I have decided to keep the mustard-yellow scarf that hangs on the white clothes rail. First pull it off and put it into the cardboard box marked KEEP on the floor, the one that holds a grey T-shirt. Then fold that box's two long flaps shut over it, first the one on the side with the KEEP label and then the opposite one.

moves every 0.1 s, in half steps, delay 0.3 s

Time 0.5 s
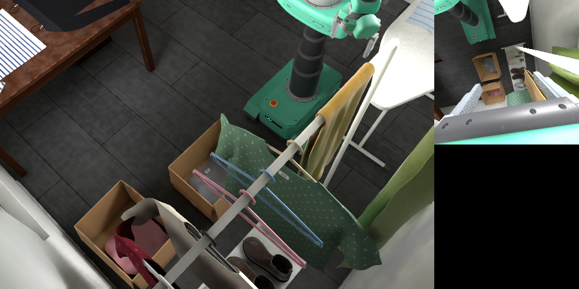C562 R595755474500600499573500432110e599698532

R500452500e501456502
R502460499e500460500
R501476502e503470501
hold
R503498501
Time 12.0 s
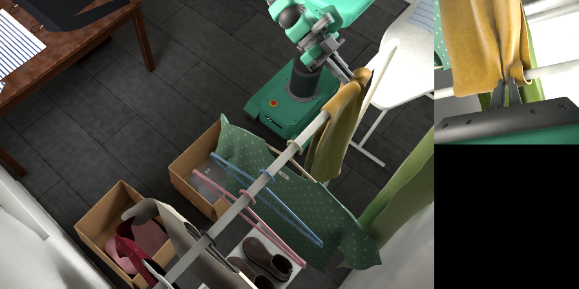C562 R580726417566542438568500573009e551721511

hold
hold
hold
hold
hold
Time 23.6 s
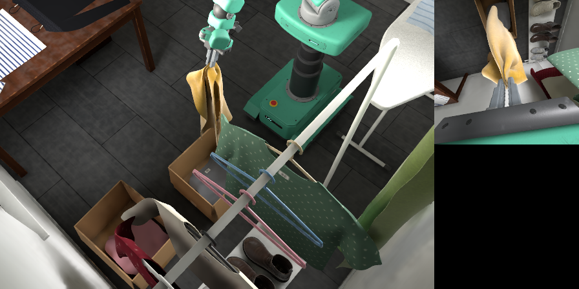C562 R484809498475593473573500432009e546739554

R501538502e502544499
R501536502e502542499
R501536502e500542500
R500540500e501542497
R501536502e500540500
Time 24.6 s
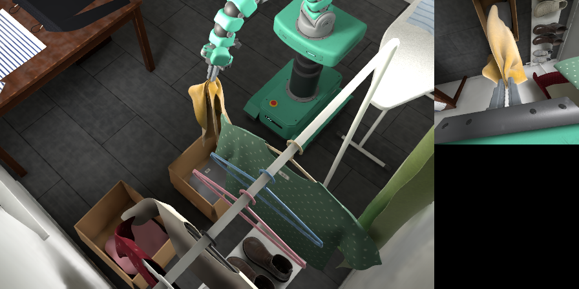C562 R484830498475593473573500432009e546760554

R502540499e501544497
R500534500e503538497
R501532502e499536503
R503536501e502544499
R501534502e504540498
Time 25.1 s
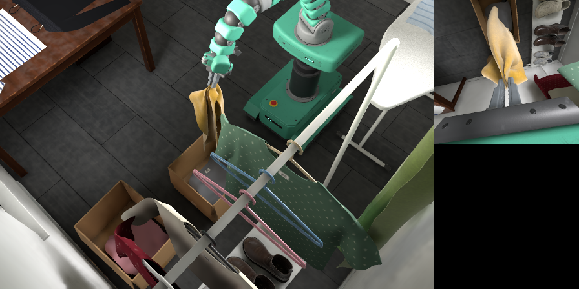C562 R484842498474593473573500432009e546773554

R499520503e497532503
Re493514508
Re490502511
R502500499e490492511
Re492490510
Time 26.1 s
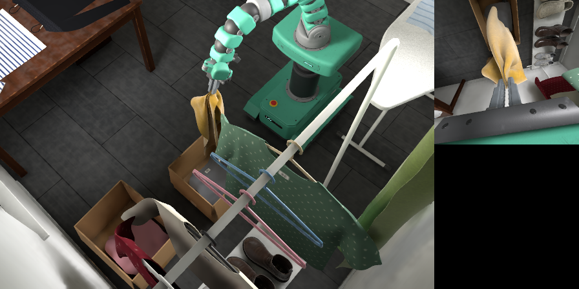C562 R484850498475593473573500432009e547783553

Re493490510
Re493492510
Re493492510
Re493490510
Re493492510
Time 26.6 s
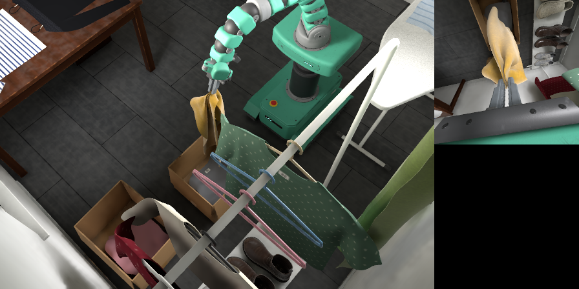C562 R484850498475593473573500432009e547783553

Re493492510
Re493490510
R501496502500500500500
hold
hold
hold
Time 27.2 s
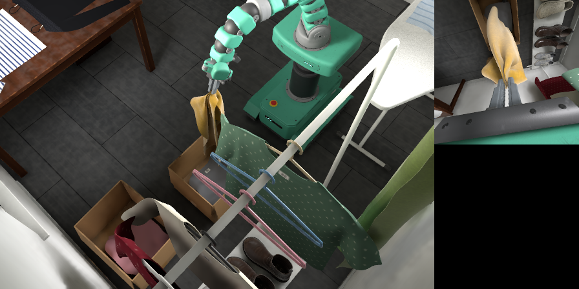C562 R484850498475593473574500432009e547782553

R500500500
R500510500e502514499
R503526501e502530499
R501540502e504546498
R499544503e502552499
R501546502e502552499
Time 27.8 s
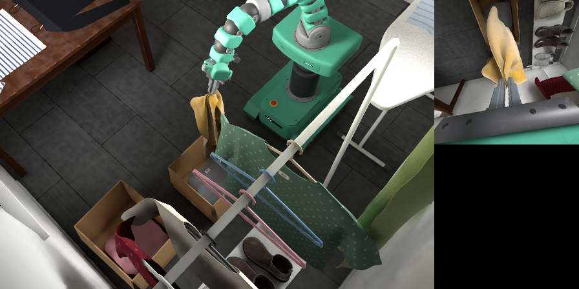C562 R484853498475593472574499432009e547786553

R501540502e502546499
R500528500
R500510500e502516499
Re502508499
hold
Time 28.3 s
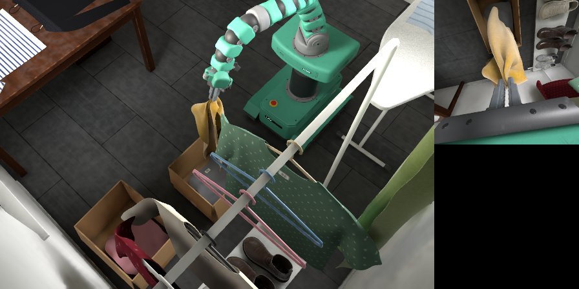C562 R484865498475593473574499432009e547798553

R501496502
hold
hold
hold
hold
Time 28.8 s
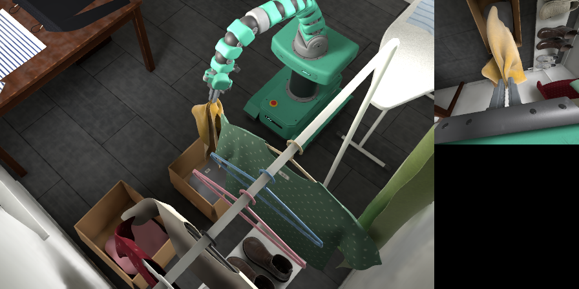C562 R484866498475593472574500432009e547798553

hold
hold
hold
hold
hold
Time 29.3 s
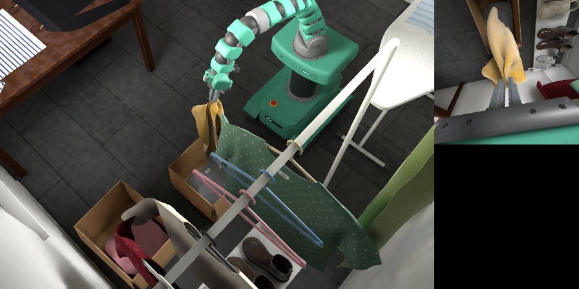C562 R484866498475593473574500432009e547798553

hold
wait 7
R501514502
R502536504
R503564503
R504586505
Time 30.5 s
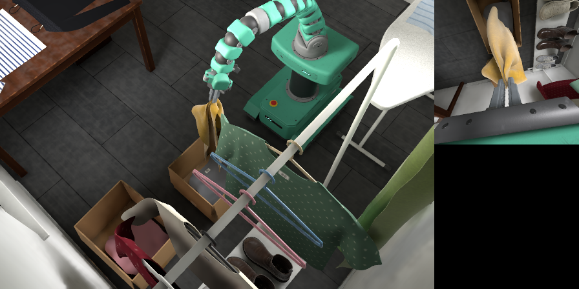C562 R484866498475593473574500432009e547798553

R504596505503502501500
R505598506
R506600504
R504596505
R505598506
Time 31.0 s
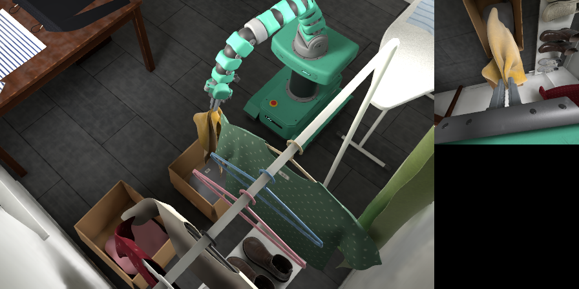C562 R484889499476593473573499432009e546808548

R504598505
R500598500501502502500
R497598499
R494594492e474570477
R491598489500500500500
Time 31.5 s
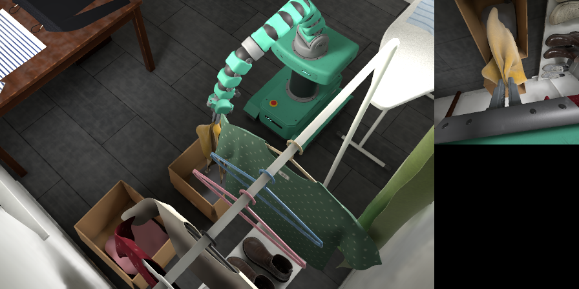C562 R485918500476593474573499432009e541822542

R484594485
R485598483
R484592483
R483594482498502501500
R484592479
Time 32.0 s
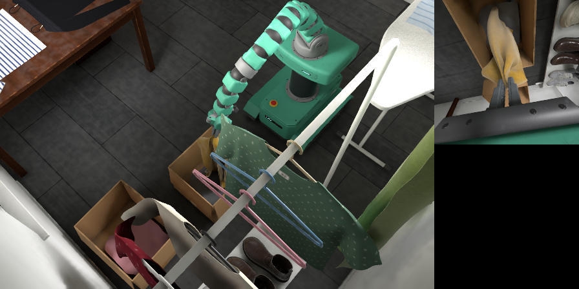C562 R482946497477594475573500432009e531844536

R484598481
R486594484498500501500
R487594486
R491590491498500501500
R496586495499500498500
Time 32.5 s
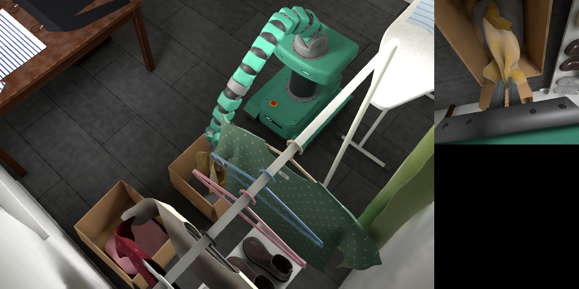C562 R477973492477594476573501431009e520868534

R499584498
R502586504500502500500
R503580505502502499500
R505578506
R506580508502500499500
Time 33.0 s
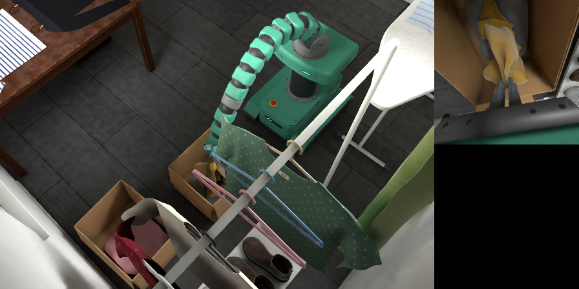C562 R476997490479595477573500432009e514887533

R504580509
R503578507502500499500
R503570507
R503552505
R499530503501502502500
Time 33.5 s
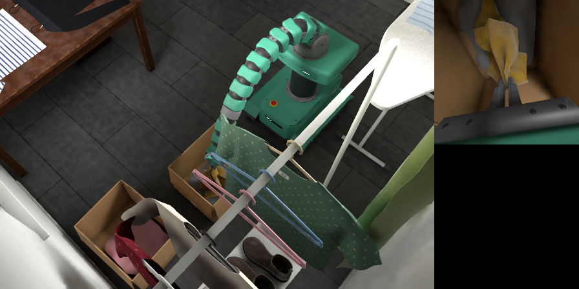C562 R477999492481596479573499432009e512914533

R501514502
hold
hold
hold
hold
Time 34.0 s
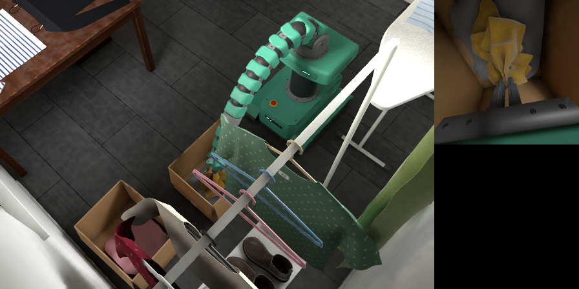C562 R478999493481596480573500431009e513923534

hold
R498496501
R497496499
hold
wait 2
R498498501498500501530
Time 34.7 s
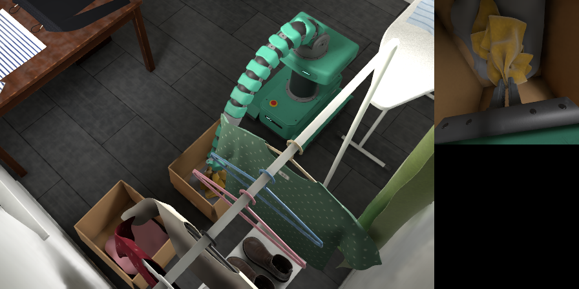C562 R478999493481596480573500431009e513923534

hold
R500496500500500500500
hold
hold
hold
R500488500
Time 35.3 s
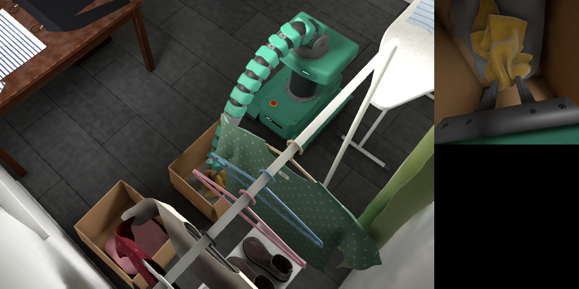C562 R478999493481596480573500432039e513923534

R500474500
R507452501500500500535e497452497
R520430504499500503500e504422494
R528410504497502503540
R536406507499502503535
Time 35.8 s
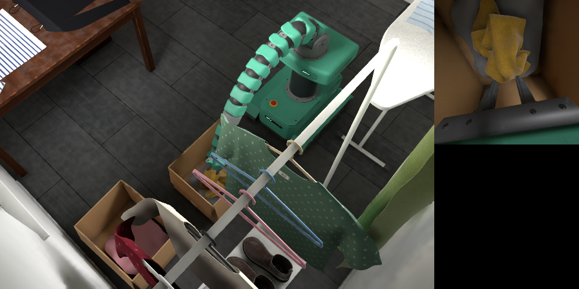C562 R478999493481596480573500432039e513917534

R544406509499502503525
R549416506499504503500e551416492
R553426506501504502506e565428492
R558448502501502502500e569448483
R567466502503502501500
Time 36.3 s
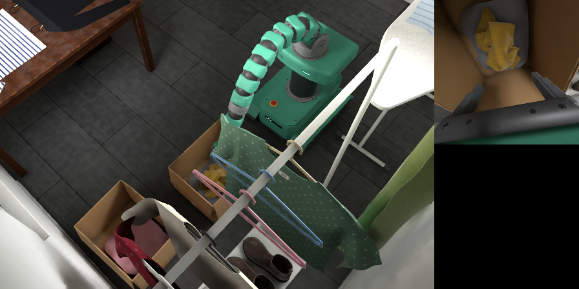C562 R489999495475594476572501430104e523889530

R570472499503502501500
R585486498503504501500e597490482
R604498496503504503500e616498469
R611502497504504505500e627504466
R611504497503504503500e624506469
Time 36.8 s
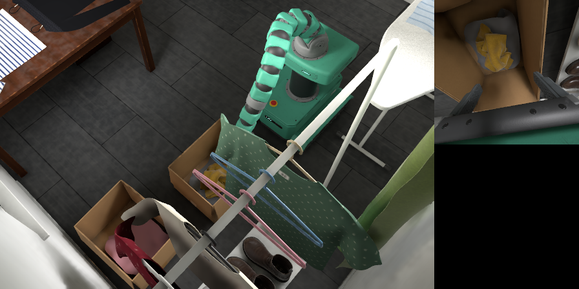C562 R504995495472593478570504429110e540880528

R610504495503504503500e624504467
R607502497504504505500e619502463
R598504499504504505500e606500462
R589504497503504503500e585498461
R583508499503504503500e573498458
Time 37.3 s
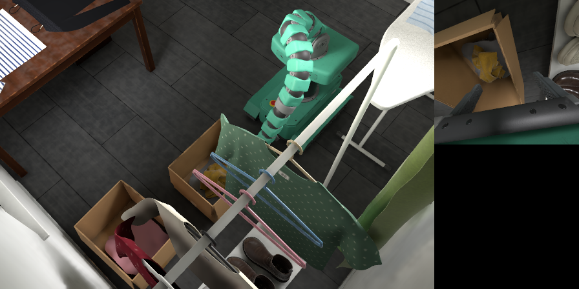C562 R536997493467593481567508426110e580881519

R581516500503504505500e569506459
R582524502503504507500e566520461
R573542506502504510500e556542463
R561568507502504510500e539566471
R542590505502502508500
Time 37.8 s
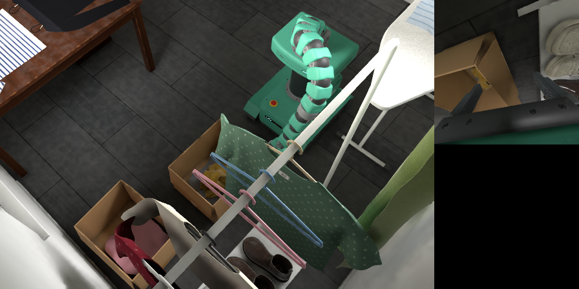C562 R559999491463591483564511424110e600883510

R519600507
R505602506498500501500
R500598504
R496580502
R498554501
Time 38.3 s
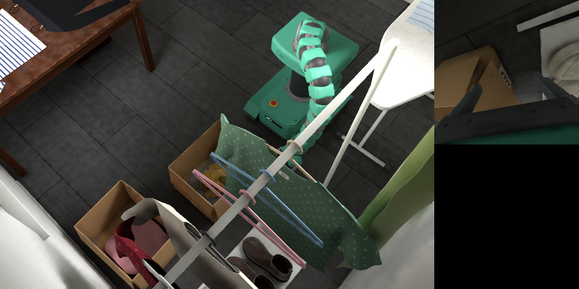C562 R568999493457589486561517423110e601907504

R500530500
R500510496
hold
hold
hold
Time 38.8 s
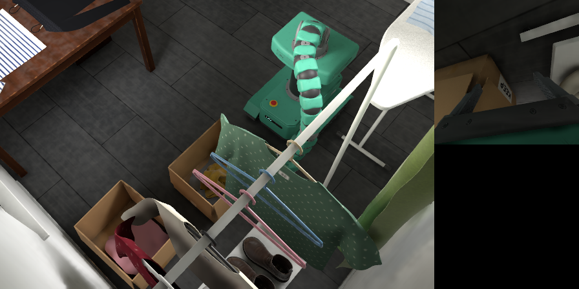C562 R567999494458589485561516423110e596921506

hold
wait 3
R496508502
R490518507
R484528514500502500500
R482536517
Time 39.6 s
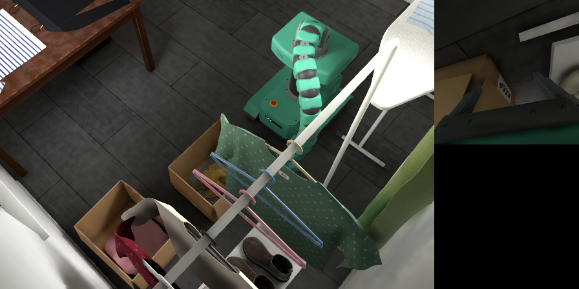C562 R567999494458589485561516423110e595922506

R482534513
R482524504
R485512496
R489502490
R491498489
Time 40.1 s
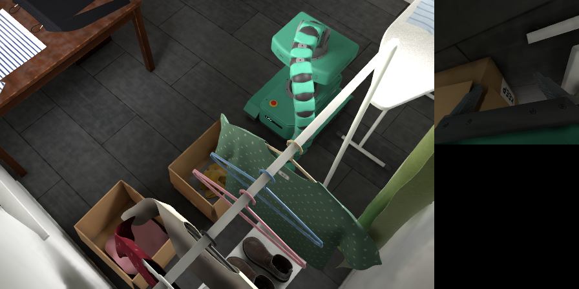C562 R562999496457589486560516422110e587931508

R493496490
R503494488497500499500
R515490484495498498491
R526482479492496497500
R534476473490494498478
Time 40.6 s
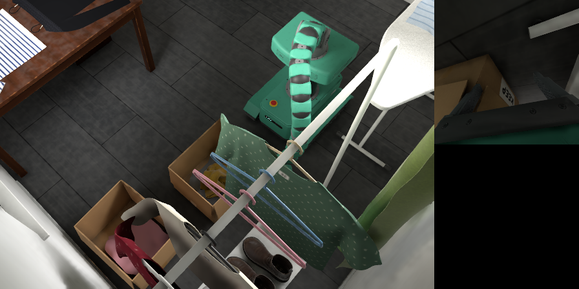C562 R559999494458589485561515422110e586931507

R541464464484488499500
R545452459479486498486
R541448464479486498500
R529452473484488499500
R516470486491494500500
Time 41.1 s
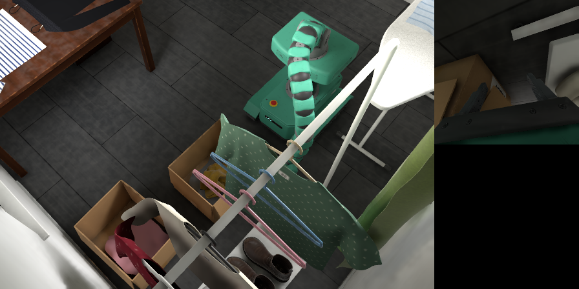C562 R567999488460588475565508425084e590926509

hold
hold
hold
R491508504499498503500e481516511
R481520507e467528511
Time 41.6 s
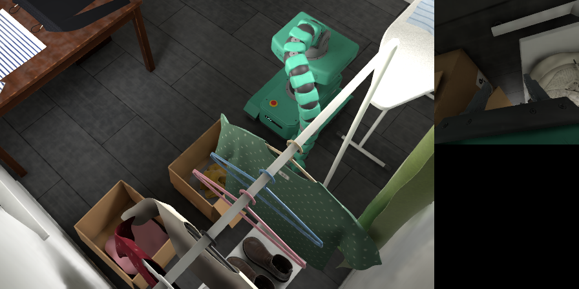C562 R574999482464585462571499430070e595920512

R476526505499496503500
R474518497499496503500
R493490485497498503500
R513456476495500504500
R523430469489500509500
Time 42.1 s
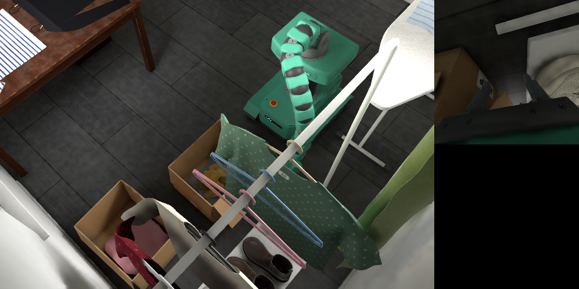C562 R569999482462584460573500431070e588926514

R521416468485500516500
R512408479488500517500e593438497
R500400487491502515500e597430491
R492400502503504512500
R483406515514506507500
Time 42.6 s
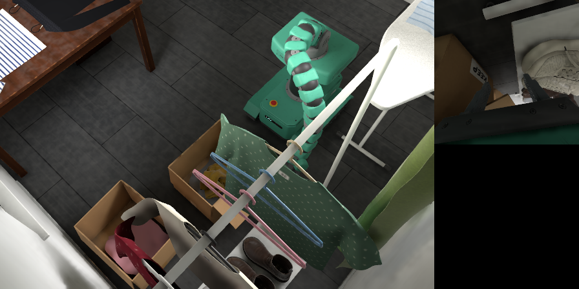C562 R573999476456576452573500432070e605912513

R468412530521508503500
R458420542527510501500
R447434553529510500500
R445448558527508501500
R449460552521506503500
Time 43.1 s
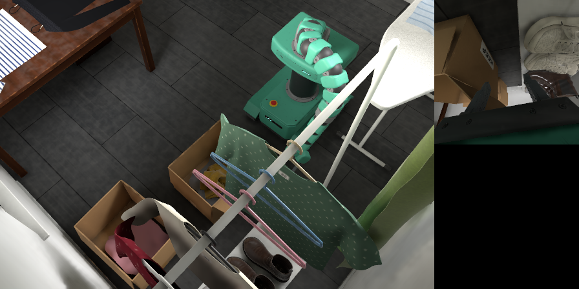C562 R566997481450579464570512429070e618889513

R458476542518506505500
R467476511511504504500
R471474489505504502500
R463476502503502497500
R453484528502500490500e461482520
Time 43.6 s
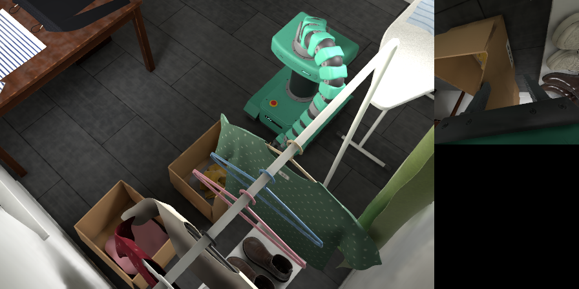C562 R554988492448583481566525429070e607876509

R454494539500498491500
R461506540500500491500
R465510538499500489500
R466514540499498487500
R463524544496498482500
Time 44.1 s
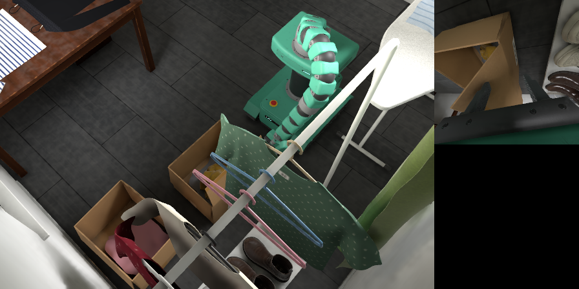C562 R543985497453586482567522429070e594872511

R459534541493496479500
R466538536492496477500
R473538528490496478500
R481534520491496484500
R489528514493498490500
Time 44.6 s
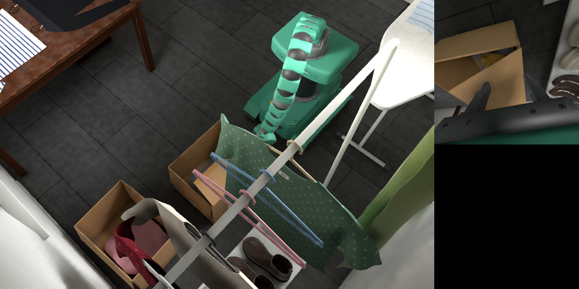C562 R533994508470592476572506431070e555873520

R494522507495498494500
R495518504
R495514504497500497500
R497508503
R500504500497498499500
